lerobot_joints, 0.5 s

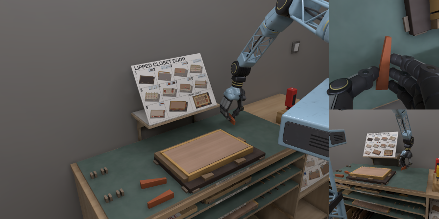R joints 50 74 18 72 -14 37 -89, 700 -468 939, 10 12 -99, 55 82 16, 15, tips 0 -21 176, 30 18 178, 0 18 178, -30 18 179. Torso joints 810. Base. Camera -25 807 1610, 64 -65 -40, -72 -69 -5
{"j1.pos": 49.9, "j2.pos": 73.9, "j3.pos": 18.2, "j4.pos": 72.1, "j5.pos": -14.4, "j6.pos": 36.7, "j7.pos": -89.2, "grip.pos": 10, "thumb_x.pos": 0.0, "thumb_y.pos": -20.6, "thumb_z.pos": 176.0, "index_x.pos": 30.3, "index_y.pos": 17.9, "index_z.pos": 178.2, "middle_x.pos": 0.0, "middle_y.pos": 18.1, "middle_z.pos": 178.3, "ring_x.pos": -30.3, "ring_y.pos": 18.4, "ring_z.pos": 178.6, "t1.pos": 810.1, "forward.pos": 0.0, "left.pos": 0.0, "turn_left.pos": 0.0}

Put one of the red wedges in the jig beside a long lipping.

{"j1.pos": 54.5, "j2.pos": 64.7, "j3.pos": 19.0, "j4.pos": 93.6, "j5.pos": -7.5, "j6.pos": 21.7, "j7.pos": -78.6, "grip.pos": 1, "thumb_x.pos": 0.0, "thumb_y.pos": -6.0, "thumb_z.pos": 170.8, "index_x.pos": 30.3, "index_y.pos": 10.1, "index_z.pos": 175.7, "middle_x.pos": 0.0, "middle_y.pos": 10.9, "middle_z.pos": 175.7, "ring_x.pos": -30.3, "ring_y.pos": 10.9, "ring_z.pos": 175.8, "t1.pos": 810.1, "forward.pos": 0.0, "left.pos": 0.0, "turn_left.pos": 0.0}
